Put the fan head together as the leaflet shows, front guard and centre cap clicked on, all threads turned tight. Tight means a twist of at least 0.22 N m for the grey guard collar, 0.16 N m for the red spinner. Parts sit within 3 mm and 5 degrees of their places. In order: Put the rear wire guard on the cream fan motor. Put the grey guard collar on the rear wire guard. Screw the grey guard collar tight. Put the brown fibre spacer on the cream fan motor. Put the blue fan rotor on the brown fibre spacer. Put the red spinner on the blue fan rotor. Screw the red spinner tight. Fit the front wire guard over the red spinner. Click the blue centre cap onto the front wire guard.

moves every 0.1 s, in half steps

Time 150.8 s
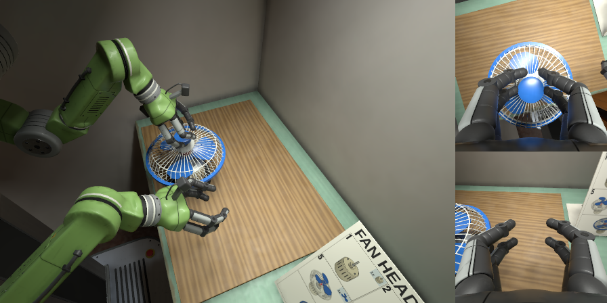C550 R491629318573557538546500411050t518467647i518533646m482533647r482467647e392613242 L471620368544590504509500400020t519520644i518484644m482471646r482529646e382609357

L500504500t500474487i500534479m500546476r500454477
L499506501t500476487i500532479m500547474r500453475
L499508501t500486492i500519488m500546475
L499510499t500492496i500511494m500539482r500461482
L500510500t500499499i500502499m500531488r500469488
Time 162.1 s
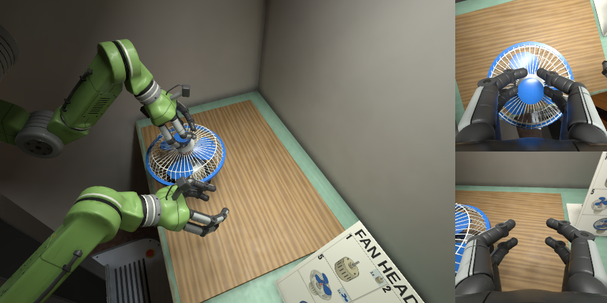C550 R491629318573557538546500411050t518467647i518533646m482533647r482467647e393613242 L471621368544590504509500400003t519511641i518492640m482472646r482528646e382610357

L497506500t500482490i500526484r500453475
L497508500t500489494i500515491m500544478r500456478
L500510500t500495498i500507497m500536485r500464485
L500510500t500502501i500499502m500527491r500473491
L500508500t500508503i500490505m500517495r500483496
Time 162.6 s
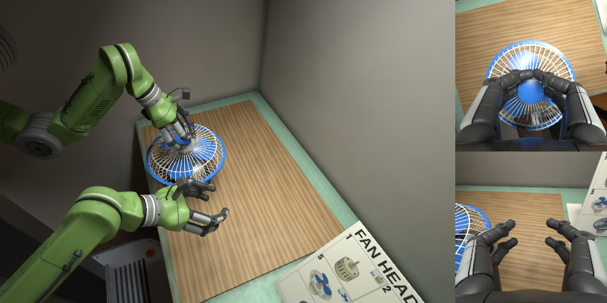C550 R491629318573557538546500411050t518467647i518533646m482533647r482467647e393613242 L471623368544590504509500400000t519508640i518497638m482472646r482528646e381611357

L499508499t500514505i500481507m500507499r500493499
L499508499t500508503i500488504m500512497r500488497
L500508500t500490495i500512493m500531488r500469488
L500508500t500474486i500534479m500546476r500454476
L499508501t500476487i500532480m500547475r500453475
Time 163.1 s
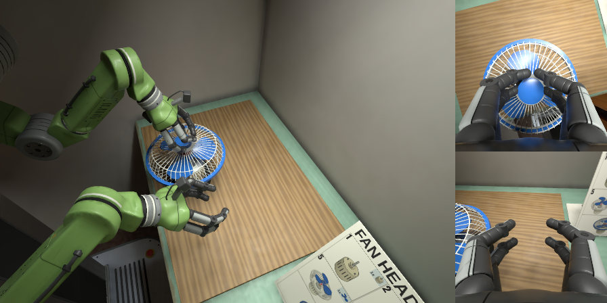C550 R491629318573557538546500411050t518467647i518533646m482533647r482467647e393613242 L471625368544590504509500400000t519508639i518497637m482472646r482528646e381612357

L497510500t500487493i500519489
L497514500t500493496i500510495m500540482r500460482
L499516501t500499499i500502499m500531488r500469488
Lt500505502i500494503m500522494r500478494
Lt500511505i500485507m500512498r500488498
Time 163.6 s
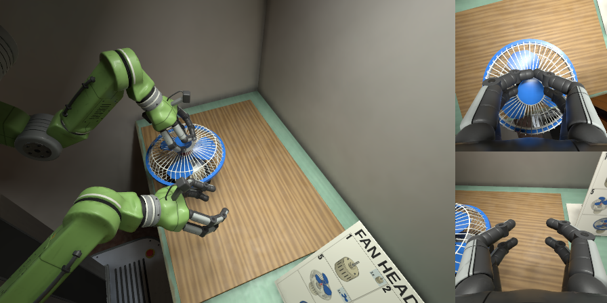C550 R491629317573557538546500411050t518467647i518533646m482533647r482467647e393613242 L471625368544590504509500400000t519510640i518496638m482472646r482528646e380612357

Lt500515506i500479508m500504500r500497500
L499518501t499500500i500500499m500521494r500479494
Lt499481491i500525486m500538484r500462484
Lt500472485i500537477m500547476r500453476
Lt500481489i500525484
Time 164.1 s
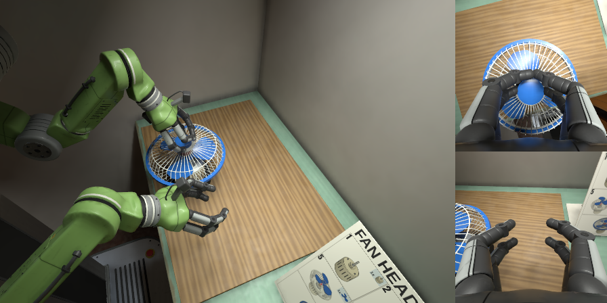C550 R491629317573557538546500411050t518467647i518533646m482533647r482467647e393613242 L471625368544590504509500400000t518508640i518497637m482472645r482528645e380612357

Lt500489494i500514492m500544479r500457479
Lt500496498i500506498m500536486r500465486
L499516501t500502501i500498502m500527492r500474492
L499504501t500508503i500489505m500517496r500483496
L499486501t500514505i500480508m500507500r500494500
L499474501t500506502i500491503m500516496r500485496
Re500498500 L500468500t500488494i500516491m500535486r500466486e513490502
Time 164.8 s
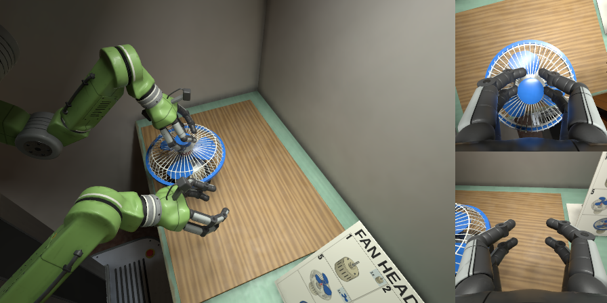C550 R491629318573557538546500411050t518467647i518533646m482533647r482467647e393613242 L471623368544590504509500400021t518520644i518483644m482471646r482529646e381611357

L497478500t500473485i500535477m500548474r500452474
Lt500478488i500529481m500547475r500453475
Lt500488493i500517490m500546476r500454476
Lt500494497i500508496m500538483r500462483
Lt500500501i500500501m500530489r500471489
Lt500507503i500492504m500520494r500480494
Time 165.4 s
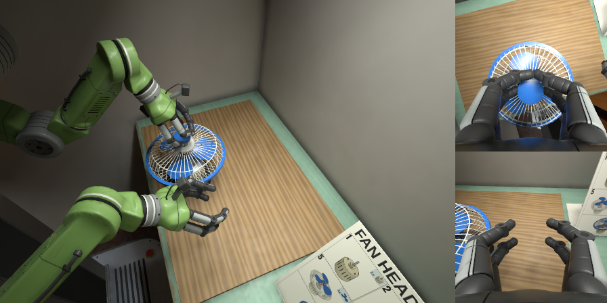C550 R491629318573557538546500411050t518467647i518533646m482533647r482467647e393613242 L471620368544590504509500400000t518509640i518497638m482472646r482528646e382610357

Lt500513505i500483507m500510498r500490498
Lt500516506i500478509m500505501r500495501
L500498500i500484506m500507501r500493501
L500496500t500509502i500487503m500504500r500496500
Lt500510500i500488500m500498499r500502499
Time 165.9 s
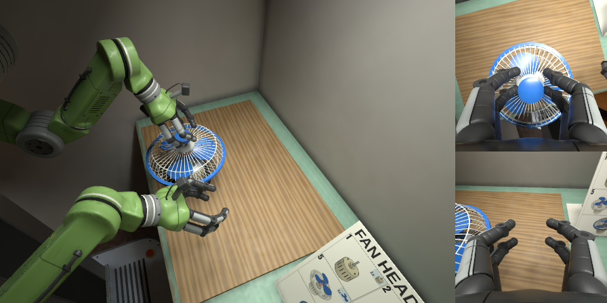C550 R491629318573557538546500411050t518467647i518533646m482533647r482467647e393613242 L471620368544590504509500400039t518528647i518473647m482470648r482529648e383610357

Lt500510500i500489500m500495499r500505499
L499498499m500495499r500506499
hold
Li500499500r500502500
hold
L499508501t500499500i500501500
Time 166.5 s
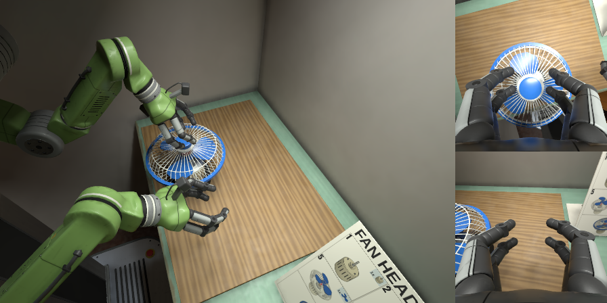C550 R491629318573557538546500411050t518467647i518533646m482533647r482467647e393613242 L471620368544590504509500400056t518536646i518464647m482465647r482535647e383610357

L499518501
L500522500
L499522499
L499516499
L500510500
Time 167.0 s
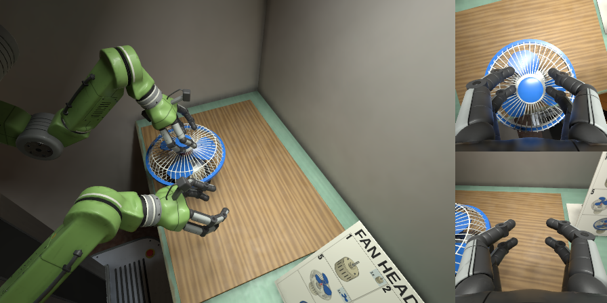C550 R491629318573557538546500411050t518467647i518533646m482533647r482467647e393613242 L471625368544590504509500400055t518535646i518465647m482465647r482535647e381612357

L500504500
hold
hold
Lt500499500i500502500m500502500r500498500
Lt500495500i500505500m500505500r500495500
Li500505500r500495500
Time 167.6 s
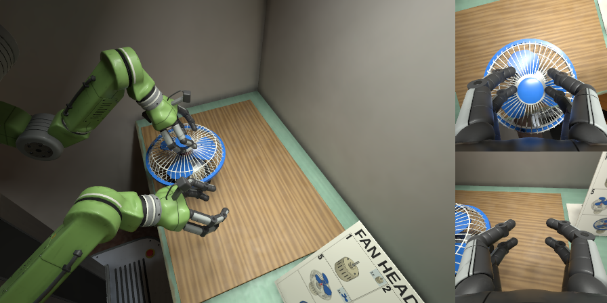C550 R491629318573557538546500411050t518467647i518533646m482533647r482467647e393613242 L471625368544590504509500400052t518534647i518467647m482467647r482534647e381612357

Lt500495500i500505500m500505500r500495500
Li500504499m500504499r500496499
Lt500491498i500513497m500514497r500486497
Lt500485495i500523492m500525492r500476492
L499498501t500486495i500521493m500524492r500476492
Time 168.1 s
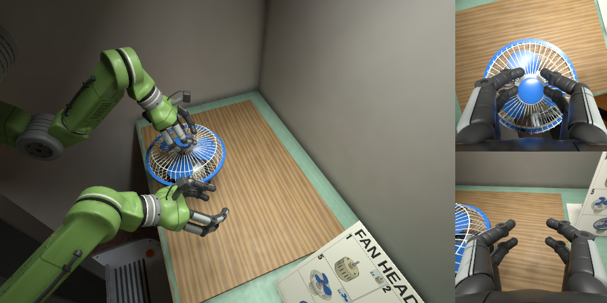C550 R491629318573557538546500411050t518467647i518533646m482533647r482467647e393613242 L471625368544590504509500400017t518519643i518486642m482472646r482529646e381612357

L499494501t500506502i500491503m500501500r500499500
L499490499m500500501
L499490499m500501501r500499501
L500492500
Lm500503500r500497500
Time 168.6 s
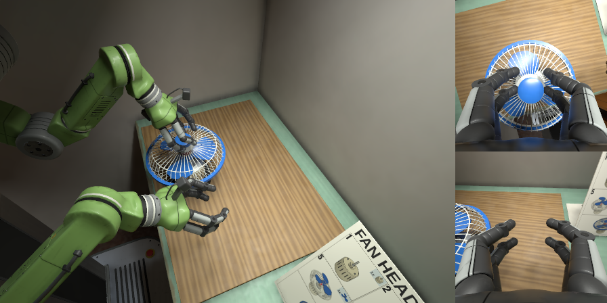C550 R491629318573557538546500411050t518467647i518533646m482533647r482467647e393613242 L471623368544590504509500400039t518527646i518473647m482470647r482530647e381611357

Lm500504500
Lr500496499
Re499490496 Lm500504499e494494500
L497494500m500504499r500495499
L497488500m500505499
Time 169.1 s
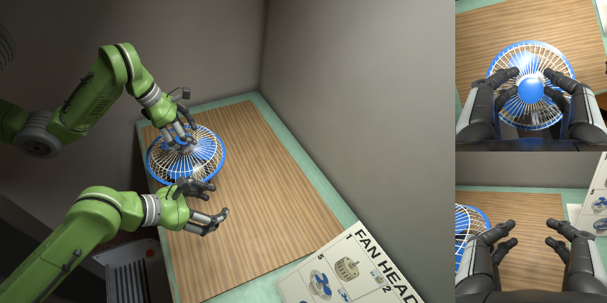C550 R491629318573557538546500411050t518467647i518533646m482533647r482467647e392612242 L471623368544590504509500400039t518528646i518473647m482470647r482530647e381610357

L499486499m500505499r500495499
L500484500r500494499
L500488500m500505498
Lm500506498
Lr500494499
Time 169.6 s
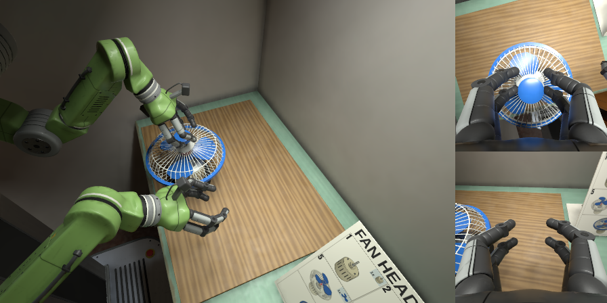C550 R491629318573557538546500411050t518467647i518533646m482533647r482467647e392612242 L471620368544590504509500400039t518528646i518473647m482471647r482530647e382609357

Lr500493499
Lm500506499r500493498
L499506501
L501514501m500507499r500492498
L501516501
L501514501
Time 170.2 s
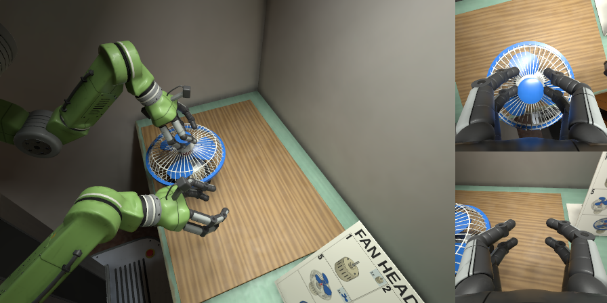C550 R491629318573557538546500411050t518467647i518533646m482533647r482467647e392612242 L471622368544590504509500400039t518528646i518473647m482470647r482529647e381610357

L500512500
L500510500m500508498
L499510499
L499510501m500509498r500492498
L499508501r500491499
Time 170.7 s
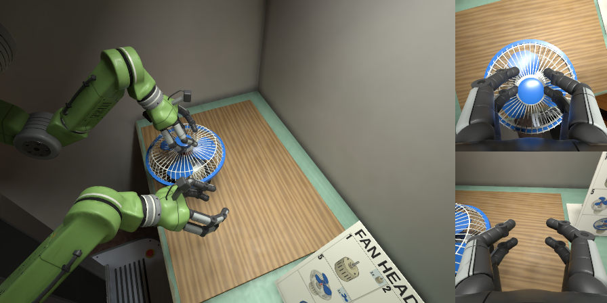C550 R491629318573557538546500411050t518467647i518533646m482533647r482467647e392612242 L471625368544590504509500400039t518528646i518473647m482471646r482529647e380611357

hold
hold
L500500500t500505500i500495500m500504499r500495499
Lt500506500i500494500m500502499r500497499
Lm500501499r500498499
L500496500m500501500
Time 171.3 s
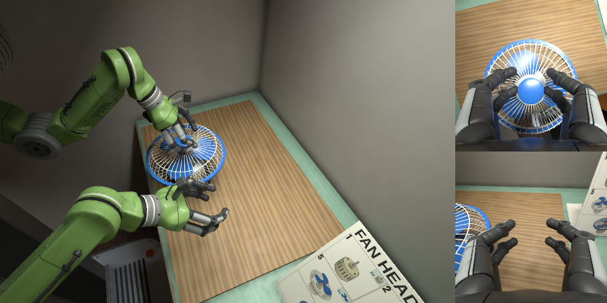C550 R491629318573557538546500411050t518467647i518533646m482533647r482467647e392612242 L471625368544590504509500400049t518533646i518468647m482470646r482530646e380611357

L497486500m500501500r500499499
L496476498t500497500i500503500r500498500
L497472500t500492500i500509500m500500501r500500501
L499476499t500488500i500512500m500499500
L500484500t500488500i500512500r500501500
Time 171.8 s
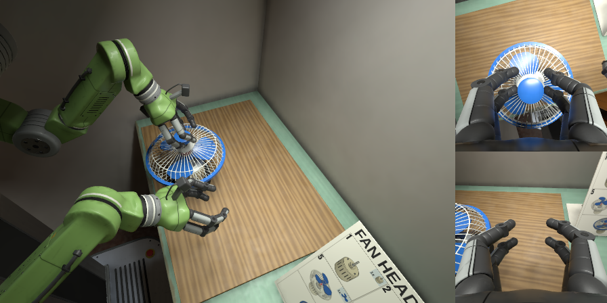C550 R491629318573557538546500411050t518467647i518533646m482533647r482467647e392612242 L471620368544590504509500400036t518526646i518474647m482469647r482531647e381608357

L500492500t500491500m500501500r500499500
Lt500496497i500509496m500514497r500486496
Lt500483492i500527487m500535488r500465488
L499502499t500473485i500539476m500548476r500452476
L499504499t500475486i500534477m500550472r500450472
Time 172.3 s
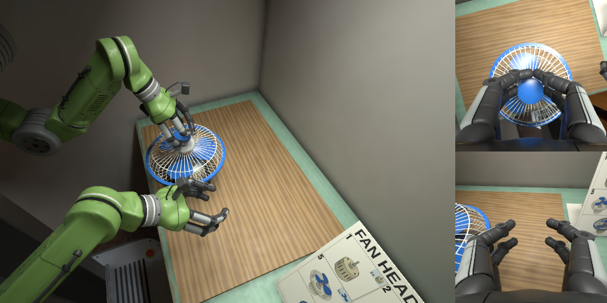C550 R491629318573557538546500411050t518467647i518533646m482533647r482467647e392612242 L471619368544590504509500400000t518508641i518498639m482472646r482527646e382608357

Lt500484491i500521487m500547476r500453476
L499502501t500491495i500512493m500539483r500461483
Lt500497498i500503498m500531489r500470489
L500502500t500504501i500495502m500521494r500479494
Lt500511504i500486506m500511499r500490499
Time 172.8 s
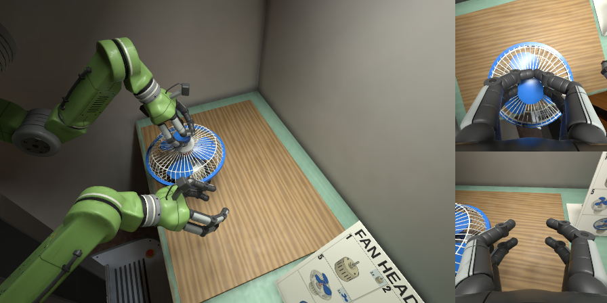C550 R491629318573557538546500411050t518467647i518533646m482533647r482467647e392612242 L471620368544590504509500400000t518509642i518497639m482471646r482528646e381608357

L499502499t500512504i500484506m500508499r500492499
L497504500t500496498i500504498m500526492r500474492
L499506501t500479489i500527484m500543480r500457480
L500506500t500472484i500537475m500551471r500449470
L500506500t500482490i500525483r500450471
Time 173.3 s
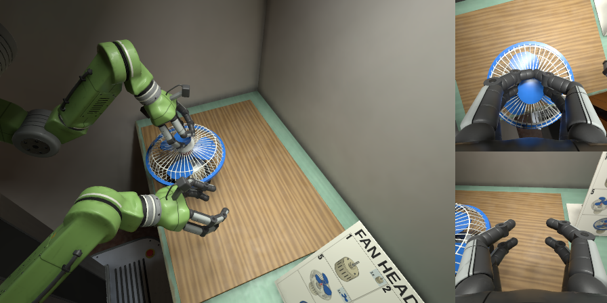C550 R491629318573557538546500411050t518467647i518533646m482533647r482467647e392612242 L471621368544590504509500400000t518508640i518497638m482472647r482528647e381609357

L499508499t501489494i500515491m500544479r500456478
L497510500t501495498i500507497m500535486r500465486
L499510499t500502500i500498501m500526491r500474491
L499508501t500509503i500489505m500516496r500484496
L500508500t500513505i500483507m500508499r500492499
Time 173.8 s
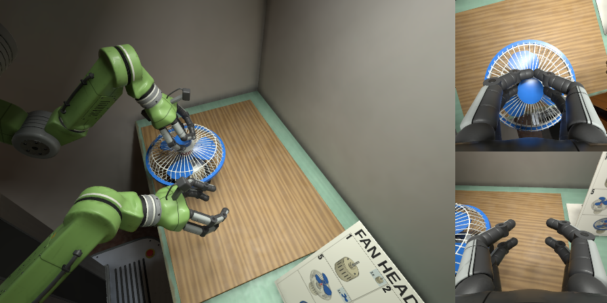C550 R491629318573557538546500411050t518467647i518533646m482533647r482467647e392612242 L471624368544590504509500400000t518511641i518495640m482471647r482528647e380610357

L500508500t500505502i500493503m500516496r500484496
L499508499t500487494i500517491m500535486r500465486
L497508500t500472485i500536476m500550473r500450472
L497510500t500476487i500532479m500551472r500449471
Re500498500 L499514501t500486492i500519488m500547475r500453474e500512500
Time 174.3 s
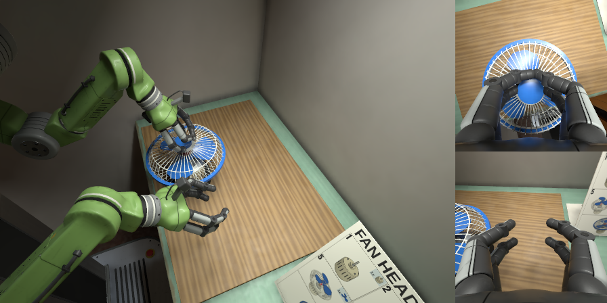C550 R491629318573557538546500411050t518467647i518533646m482533647r482467647e392612242 L471625368544590504509500400000t518508640i518498638m482472646r482527647e379611357

L499516501t500492496i500510494m500539482r500460482
L499520501t500499499i500502499m500531489r500469489
L499524501t500506502i500493503m500521494r500479494
L499528501t500512504i500485506m500511498r500489498
Lt500512504i500483507m500508499r500492499
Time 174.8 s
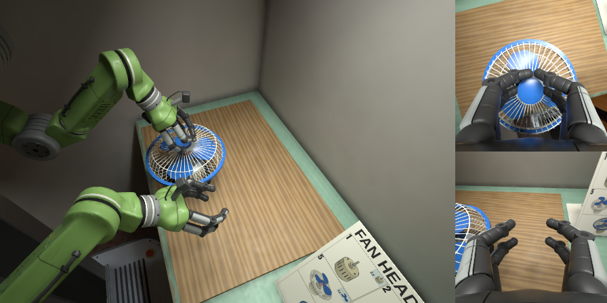C550 R491629317573557538546501411050t518467647i518533646m482533647r482467647e392612242 L471625368545589504509500400006t518514642i518492641m482471646r482527646e380612357

Lt500496499i500504499m500526493r500475493
Lt500478490i500528484m500542482r500459482
Lt500472485i500538475m500551474r500451474
Lt500482489i500525482
Lt500489494i500515491m500544480r500457480
Lt500496498i500506497m500535487r500465487
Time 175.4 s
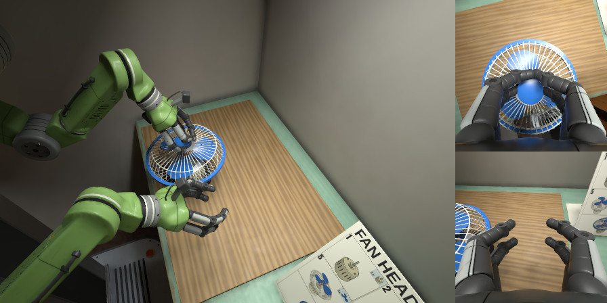C550 R491629317573557538546501411050t518467647i518533646m482533647r482467647e392612242 L471625368545589504509500400000t518508640i518498638m482471645r482527645e380612357

Lt500502501i500498502m500526493r500475493
Lt500509503i500489505m500516497r500485497
L497524503t500513505i500482507m500508500r500493500
L497508503t500508503i500489504m500512499r500489499
L497486503t500489495i500514493m500531490r500470490
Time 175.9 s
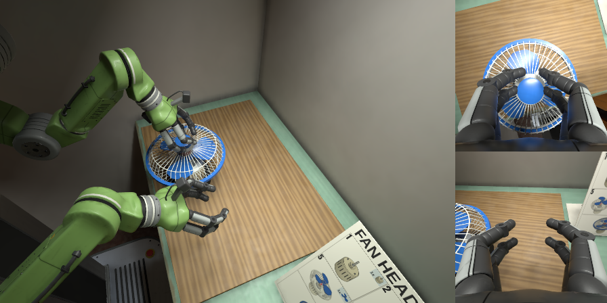C550 R491629317573557538546501411050t518467647i518533646m482533647r482467647e392612242 L471625368544590504509500400020t518519645i518484644m482471646r482528646e380612357

L499474501t500474486i500535478m500547477r500454477
L499466501t500474485i500535476m500551472r500449471
L499478499t500485492i500521487m500549474r500451474
L499490499t500491496i500512494m500541482r500459481
Lt500498499i500503499m500532488r500467488
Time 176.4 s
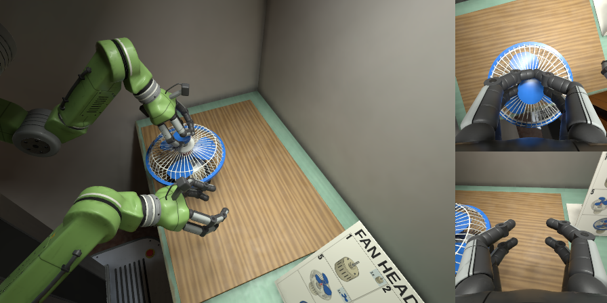C550 R491629318573557538546500411050t518467647i518533646m482533647r482467647e392612242 L471620368544590504509500400000t518508640i518498638m482472646r482528646e381609357

Lt500504501i500495502m500523493r500477493
Lt500511504i500486506m500513498r500487498
Lt500513505i500483507m500508499r500492499
Lt500503501i500496502m500518495r500481495
Lt500484493i500521489m500536485r500463485
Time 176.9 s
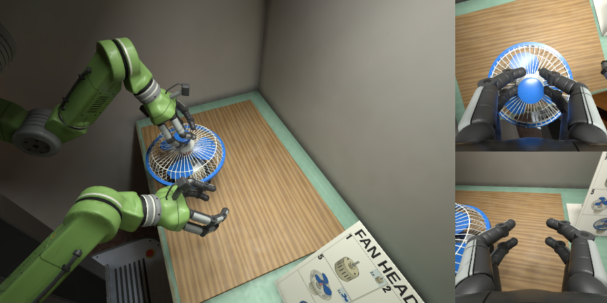C550 R491629318573557538546500411050t518467647i518533646m482533647r482467647e392612242 L471620368544590504509500400016t518518644i518486644m482471647r482528647e381608357

L499498501t500488496i500515493m500527491r500472490
L499496501t500498501i500502500m500520495r500480494
Lt500506503i500492504m500517496r500483495
Lt500514504i500482506m500507498r500493498
Lt500522503i500474505m500497499r500504499
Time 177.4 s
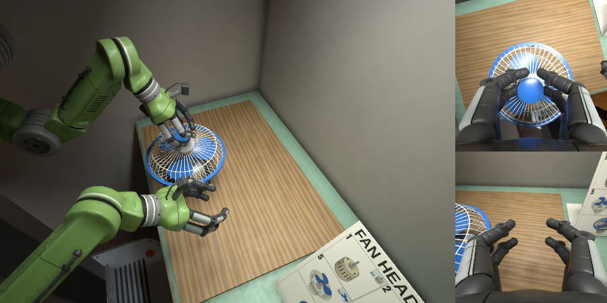C550 R491629318573557538546500411050t518467647i518533646m482533647r482467647e392612242 L471620368544590504509500400011t518516644i518489643m482471647r482528647e382608357

Lt500520503i500475504m500494500r500507500
Lm500494500r500507500
Lr500505500
Lt500501500m500498500r500502500
Li500500499
L499506499i500501500r500499500
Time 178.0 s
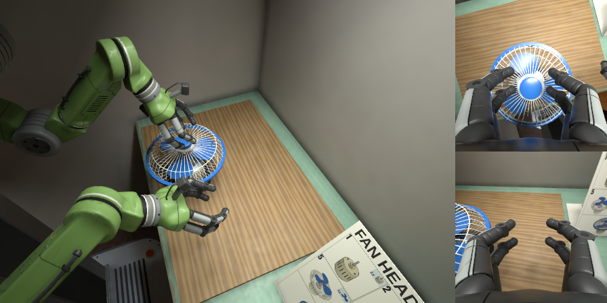C550 R491629318573557538546500411050t518467647i518533646m482533647r482467647e392612242 L471620368544590504509500400055t518536647i518464647m482465647r482536647e382608357

L499514499
L500522500
L500524500
L500518500
L497510500
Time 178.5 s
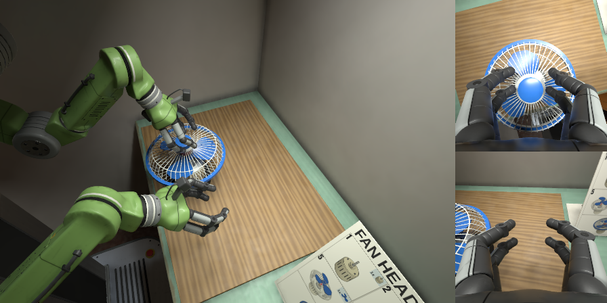C550 R491629318573557538546500411050t518467647i518533646m482533647r482467647e392612242 L471624368544590504509500400054t518535647i518465647m482465647r482535647e380611357

L497504500
hold
L500500500
L500500500t500497500i500504500m500504500r500496500
Lt500495500i500505500m500505500r500495500
Lt500495500i500505500m500505500r500495500
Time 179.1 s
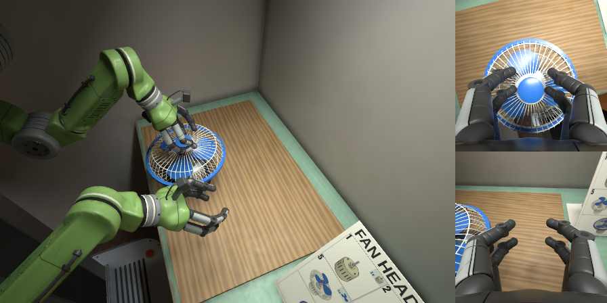C550 R491629318573557538546500411050t518467647i518533646m482533647r482467647e392612242 L471625368544590504509500400049t518533647i518468647m482467647r482533647e380611357

Lt500495500i500504500m500505500r500495500
Lt500492498i500512497m500512497r500488497
Lt500485496i500523493m500523493r500476493
Lt500484495i500525491m500527491r500472490
L500496500t500505501i500491502m500501500r500499500
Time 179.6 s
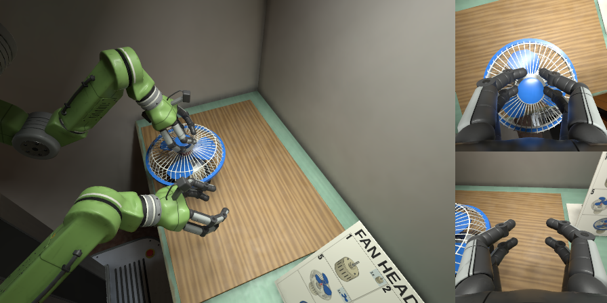C550 R491629318573557538546500411050t518467647i518533646m482533647r482467647e392612242 L471625368544590504509500400019t518520644i518485643m482471646r482528646e380611357

L500492500t500511503
L499490499m500501501
L497492500m500503500
L499494501t500501501i500498501r500497500
Lm500504500
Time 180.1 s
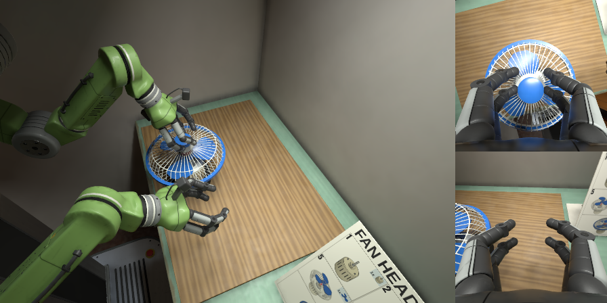C550 R491629318573557538546500411050t518467647i518533646m482533647r482467647e392612242 L471623368544590504509500400040t518527646i518472646m482470647r482530647e380610357

hold
Lm500505499r500496499
L499498499r500495499
L499492499
L499486499m500505499e507498499
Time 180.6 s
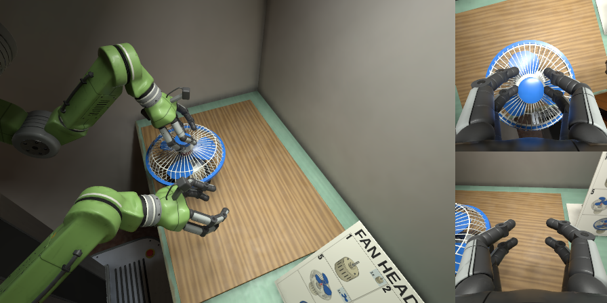C550 R491629318573557538546500411050t518467647i518533646m482533647r482467647e392612242 L471623368544590504509500400040t518528647i518472647m482471647r482530647e380610357

L500484500r500494499e508496500
L500484500e508496500
Lm500506499
Lr500493499
hold
hold
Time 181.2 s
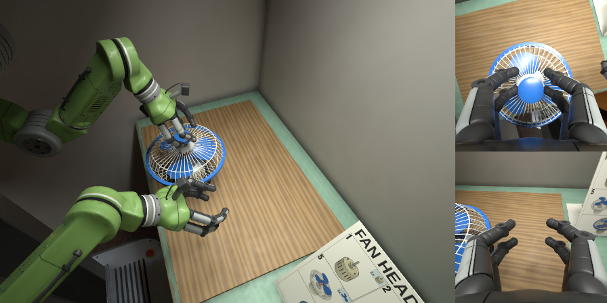C550 R491629318573557538546500411050t518467647i518533646m482533647r482467647e392612242 L471620368544590504509500400040t518528647i518472647m482471647r482530647e382609357

L500508500m500507498r500493498
L501514501r500492498
L501516501
L499514501
L499512501m500508498
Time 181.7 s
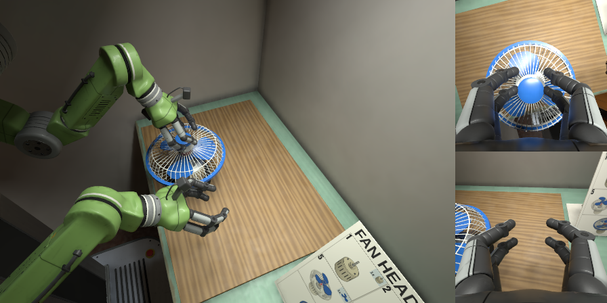C550 R491629318573557538546500411050t518467647i518533646m482533647r482467647e392612242 L471623368544590504509500400040t518528647i518472647m482471647r482529647e381610357

L497510500r500492498
L499510499
L499510499m500508498r500491498
L500506500
hold
Lm500509499
Lr500491499
Lt500503500i500497500m500507499r500493499
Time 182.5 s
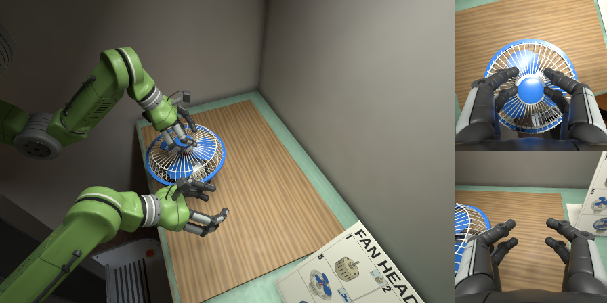C550 R491629318573557538546500411050t518467647i518533646m482533647r482467647e392612242 L471625368544590504509500400040t518528647i518472647m482471646r482529647e380612357

Lt500508500i500492500m500501499r500499499
Lm500500499r500500499
Lm500499499r500501499
Lm500498500r500502500
Lm500497500r500503500
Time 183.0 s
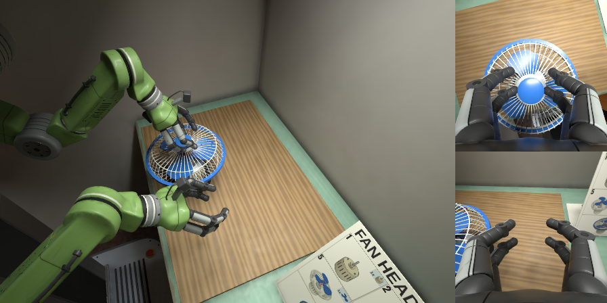C550 R491629318573557538546500411050t518467647i518533646m482533647r482467647e392612242 L471625368544590504509500400055t518535647i518465647m482469646r482530646e380612357

L500498500m500496501r500504501
L499488499m500496501r500504501
L499476499m500497501r500504501
L497470500
L499474499
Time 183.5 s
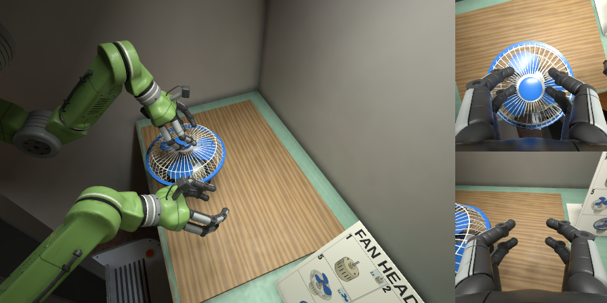C550 R491629318573557538546500411050t518467647i518533646m482533647r482467647e392612242 L471621368544590504509500400055t518536647i518465647m482465647r482535647e381610357

L500484500
L500494500
hold
hold
Lt500494500i500506500m500506500r500494500
L497500500t500488500i500511500m500511500r500489500
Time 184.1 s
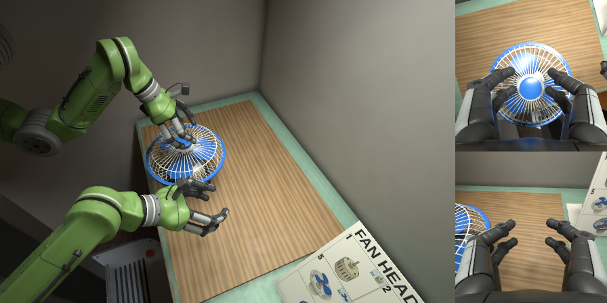C550 R491629318573557538546500411050t518467647i518533646m482533647r482467647e392612242 L471620368544590504509500400050t518532647i518467647m482468647r482533647e382608357

Lt500488500i500512500m500512500r500488500
Lt500487500i500512500m500513500r500488500
Lt500495500i500509500r500492500
Lt500490497i500513496m500513496r500487496
Lt500497500i500502500m500502500r500498500
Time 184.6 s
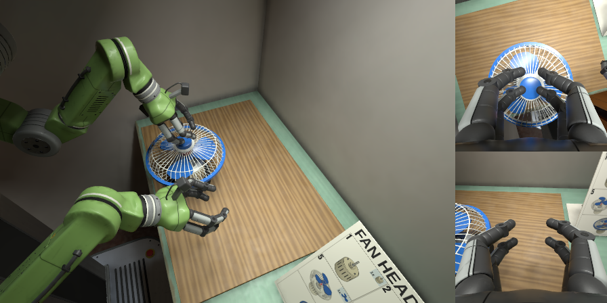C550 R491629318573557538546500411050t518467647i518533646m482533647r482467647e392612242 L471620368544590504509500400016t518516646i518485645m482485645r482515645e382608357

Lt500497499i500504499m500505499r500496499
Lt500488495i500518493m500519492r500482493
Lt500499501i500500501m500500501r500500501
Lt500496499i500506498m500506498r500494498
Lt500506503i500491504m500491504r500508504
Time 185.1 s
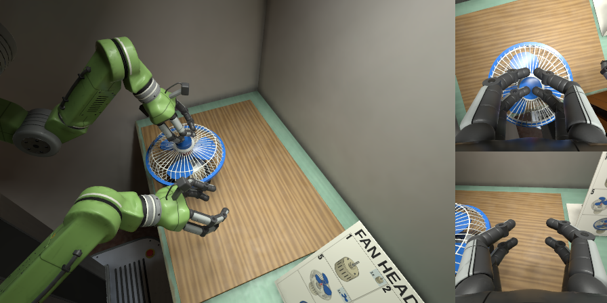C550 R491629318573557538546500411050t518467647i518533646m482533647r482467647e392612242 L471620368544590504509500400005t518511645i518491644m482491644r482510644e382608357

L499502499r500505502
L499506499
L500510500
L500510500
L499510501
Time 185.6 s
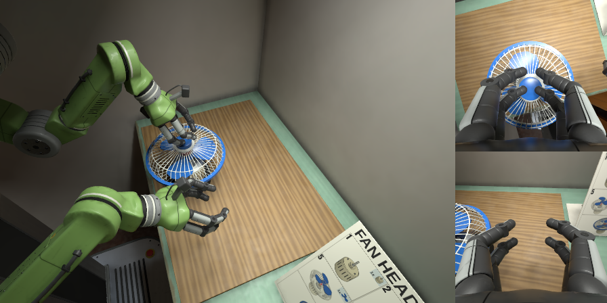C550 R491629318573557538546500411050t518467647i518533646m482533647r482467647e392612242 L471621368544590504509500400014t518515646i518485647m482486647r482514646e381609357

L497512500
L497516500
L499518501
L499522501r500501501
L499524501m500499501
